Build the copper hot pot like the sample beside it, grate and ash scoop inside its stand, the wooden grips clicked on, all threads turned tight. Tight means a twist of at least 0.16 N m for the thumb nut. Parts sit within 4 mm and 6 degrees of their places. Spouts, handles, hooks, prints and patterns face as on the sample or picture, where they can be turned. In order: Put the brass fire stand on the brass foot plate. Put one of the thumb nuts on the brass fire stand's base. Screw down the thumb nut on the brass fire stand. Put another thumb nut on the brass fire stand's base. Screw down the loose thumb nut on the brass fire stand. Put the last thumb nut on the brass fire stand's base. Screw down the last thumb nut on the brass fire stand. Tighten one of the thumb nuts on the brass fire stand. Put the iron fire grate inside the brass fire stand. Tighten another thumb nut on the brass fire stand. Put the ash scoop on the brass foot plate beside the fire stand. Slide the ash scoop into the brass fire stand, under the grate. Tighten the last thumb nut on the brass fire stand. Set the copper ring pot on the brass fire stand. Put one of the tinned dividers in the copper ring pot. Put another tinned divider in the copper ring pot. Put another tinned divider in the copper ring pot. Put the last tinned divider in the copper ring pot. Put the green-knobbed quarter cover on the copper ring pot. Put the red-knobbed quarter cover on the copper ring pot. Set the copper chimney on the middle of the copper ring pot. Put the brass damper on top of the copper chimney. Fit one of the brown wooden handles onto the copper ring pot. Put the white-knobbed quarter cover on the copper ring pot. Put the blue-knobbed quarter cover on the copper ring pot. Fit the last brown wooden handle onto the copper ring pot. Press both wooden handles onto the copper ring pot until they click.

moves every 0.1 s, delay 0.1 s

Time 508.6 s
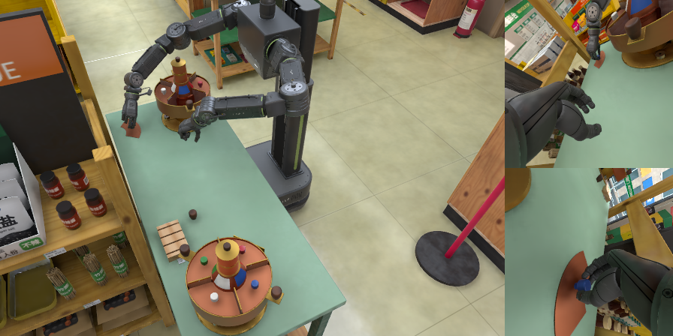C548 R371789582466594493520500402018t513521605i520553605m505550606r491534555l482533550e425722659 L451752520500600499593499464028t512481604i520441605m505441605r492466555l482467550e544694507

Rt501508498
Rt501507498i499496499m500496498r500500498l501500498
Rt501507499r500500498l500500498
Ri499495499r500500498
Rm500496499r500500498l500500498
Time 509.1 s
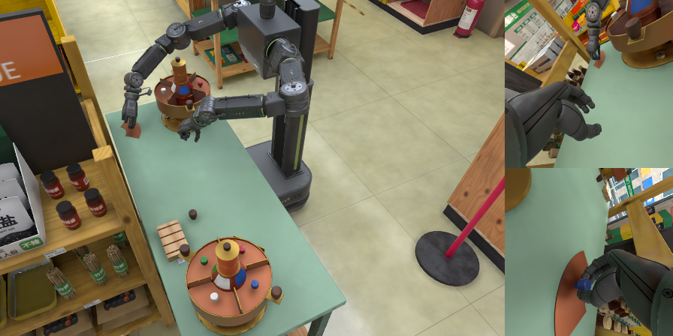C548 R371789582466594493520500402016t513523604i520552605m505550605r491534553l482533548e425722659 L451752520501600499593499464028t512481604i520441605m505441605r492466555l482467550e544694507

Rt500508498r500500498
R501498501
R501492501r500501498l501501499
R502483501
R503467500500501500500e493473506
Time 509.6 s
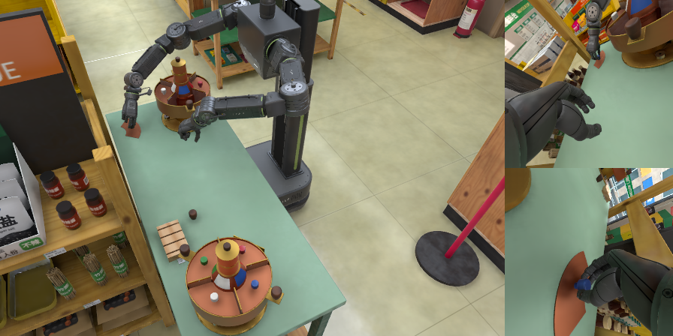C548 R371788582466594493520500402015t513523604i520551606m505550605r492534550l482533545e425721660 L451752520501600500593499464028t512481604i520441605m505441605r492466555l482467550e544694507

R505452497500503500500r500501499l500501499e492462508
R511440493500507500500e492448507
R517434487500511500500t501509498r500501499 Le497498500
R524434482500516500500t501510497i499495498m500495498r500501498l500500499
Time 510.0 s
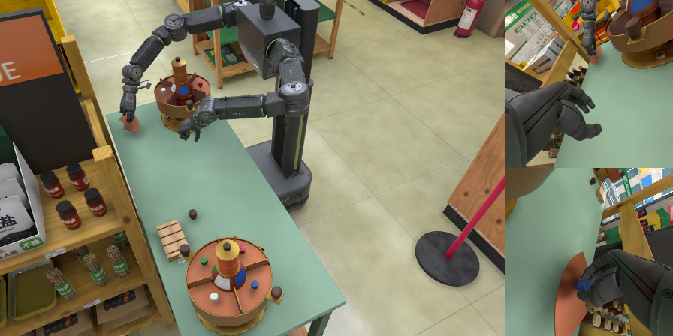C548 R372776581466594494517500401015t513523604i520551606m505550605r492535549l482535544e423711663 L451752520501600499593499464028t512481604i520441605m505441605r492466555l482467550e545694507

R529438478500520500500t501511497i499494498e511429483
R533447477500524500500e517436477
R535455478500525500500e521445475
R536462481500526500500l500501500e521457476
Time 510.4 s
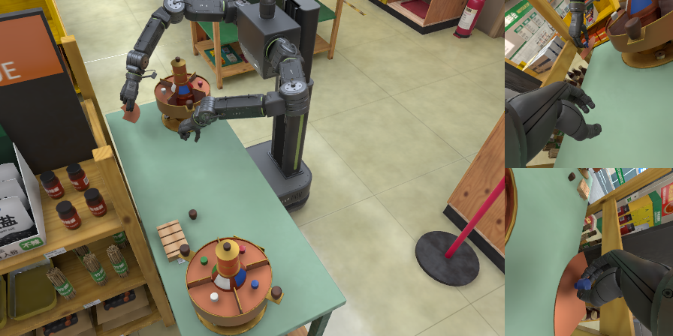C548 R380756574465594501498500400015t513523604i520551605m506550605r492536547l482535543e425688659 L451752520501600499593499464028t512481604i520441605m505441605r492466555l482467550e544694507

R535468483499527500500e519469478
R535473486499527500500e515480481
R535477488499527500500e512489482
R535480490499526500500e509496483
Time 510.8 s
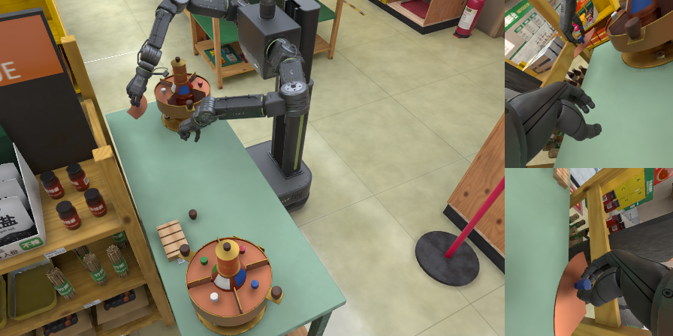C548 R391746568467594511469500405015t513523604i520551605m506550605r492536547l482535543e431676652 L451752520501600500593499464028t512481604i520441605m505441605r492466555l482467550e544694507

R535483493500526500500e507502484
R534484496500526500500e507503483
R534486499500526500500
R534488503500526500500
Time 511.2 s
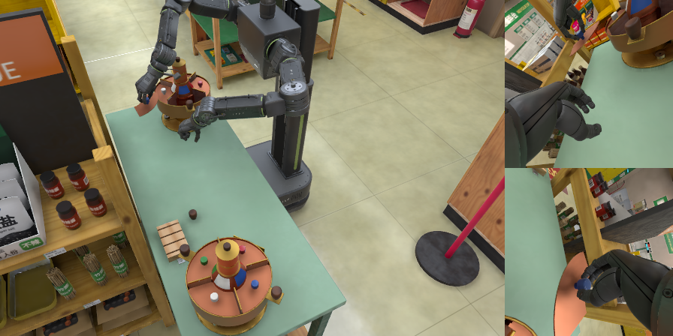C548 R403740565471594520443500418015t513523604i520551605m506550605r492536547l482535543e434674647 L451752520501600499593499464028t512481604i520441605m505441605r492466555l482467550e544694507

R535489506500526500500
R535490509500526500500e512497483
R534490511500526500500e510501485
R534491514500526500500e516491485
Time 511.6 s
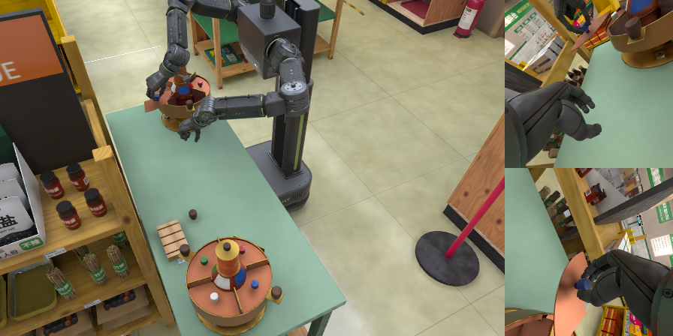C548 R414736566478594527422500437015t513523604i520551605m506550605r492536547l482535543e438672642 L451752520501600499593499464028t512481604i520441605m505441605r492466555l482467550e544694507

R534493517500526500500e527478483
R534494520500526500500e535468483
R533496523501526500500e539466484
R532499526501525500500e538470486
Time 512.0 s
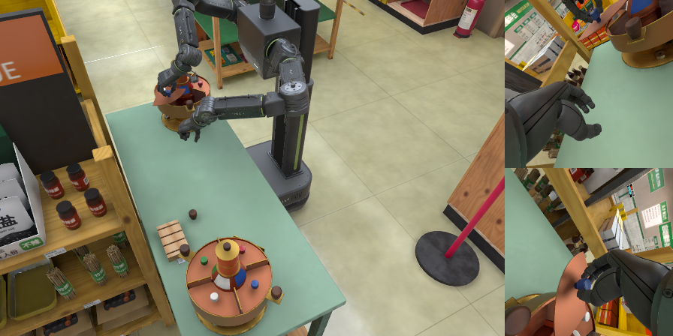C548 R425734570486594531407499462015t513523604i520551605m506550605r492536547l482535543e445667637 L450752520501600500593499464028t512481604i520441605m505441605r492466555l482467550e544694507

R530503528501524500500e535475488
R527509527500522499500e527484490
R522513524500519499500e519492491
R516516517500513499500
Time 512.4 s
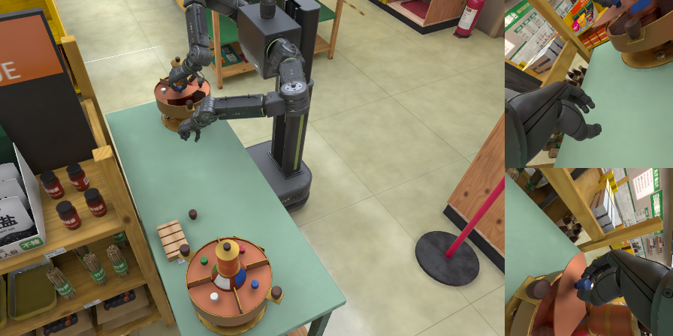C548 R435735578495594534401499488015t513523604i520551605m506550605r492536547l482535543e456658633 L451752520501600500593499464028t512481604i520441605m505441605r492466555l482467550e544694507

R509515511
R505511506500503500500
hold
R501502502500501500500
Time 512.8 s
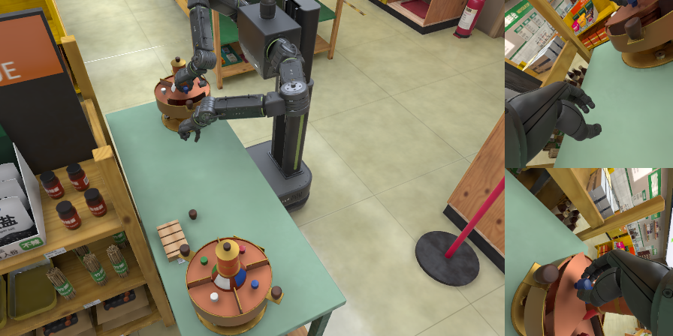C548 R439740582499594535400499499015t513523604i520551605m506550605r492536547l482535543e458657631 L451752520501600500593499464028t512481604i520441605m505441605r492466555l482467550e544694507

hold
hold
hold
R500500502
R500502503499499500500
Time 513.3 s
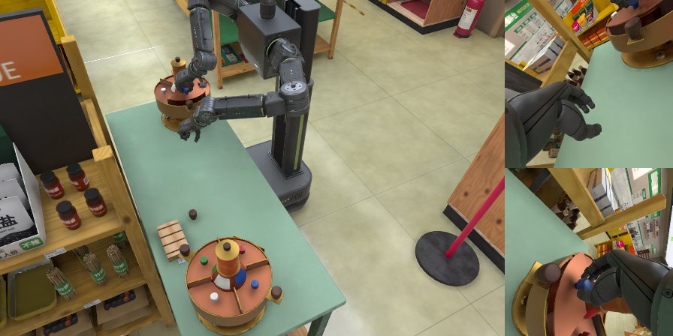C548 R439741582499594535400499500015t513523604i520551605m506550605r492536547l482535543e458658631 L451752520501600499593499464028t512481604i520441605m505441605r492466555l482467550e544694507

R499504504498498500500e493504502
R499505504e491505503
R499506503498497500500e491505503
R499506503498498500500e492505502
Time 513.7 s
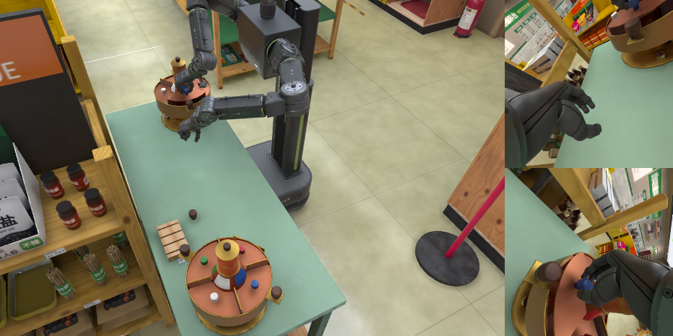C548 R439742583499594533400499499015t513523604i520551605m506550605r492536547l482535543e457658632 L451752520501600500593499464028t512481604i520441605m505441605r492466555l482467550e544694507

R499506503498498501500e493505502
R499506504498498501500e492506502
R499506504e492506502
R499506505e491507502
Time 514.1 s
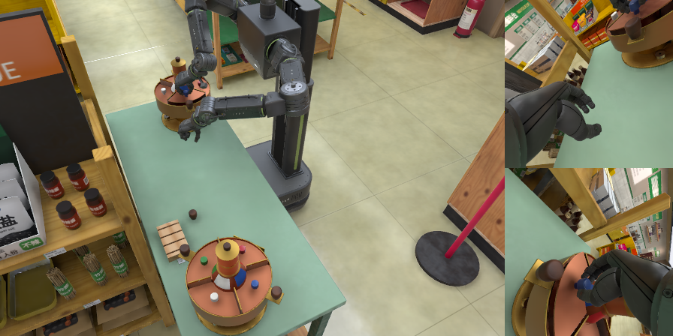C548 R438745583497595531400499496015t513523604i520551605m506550605r492536547l482535543e454660633 L451752520501600500593499464028t512481604i520441605m505441605r492466555l482467550e544694507

R500506505e491508501
R499506505e491508501
R499505504e493507500
R500506504e494507499
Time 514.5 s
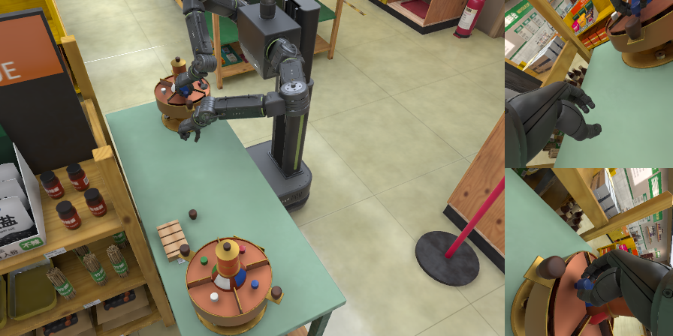C548 R438747584497595531400498495015t513523604i520551605m506550605r492536547l482535543e452662634 L451752520500600500593499464028t512481604i520441605m505441605r492466555l482467550e544694507

R500506503e495507499
R501507502
R501507501
R501507501
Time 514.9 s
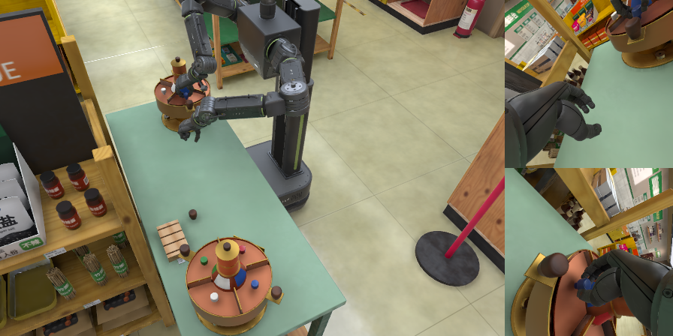C548 R438749585497595531400498496015t513523604i520551605m506550605r492536547l482535543e450664634 L451752520501600499593499464028t512481604i520441605m505441605r492466555l482467550e544694507

R501506500
R501504500
R501502501
hold
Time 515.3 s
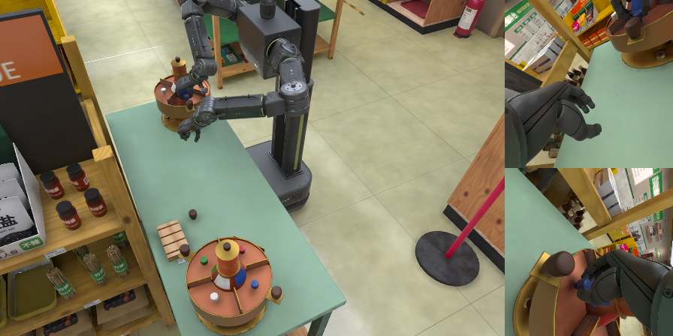C548 R438752585497595531400498496015t513523604i520551605m506550605r492536547l482535543e450665632 L451752520501600499593499464028t512481604i520441605m505441605r492466555l482467550e544694507

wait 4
R500500501
hold
hold
R500500502t501509498i499495498m499495498
Rt500504499i500498499m500498499
Rt500499500i500501500m500501500
hold
Rt500499500i500502500m500502500
